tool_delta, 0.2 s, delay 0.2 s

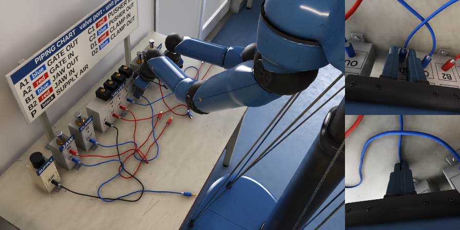R 21 1013 1097, -9 98 19, -90 0 -44, 2. L -97 983 966, -29 94 16, -49 0 -87, 19. Base. Camera 1030, 3 76 65, 100 -4 0

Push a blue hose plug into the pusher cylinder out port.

R500500502500500500498 L503500496500499501488
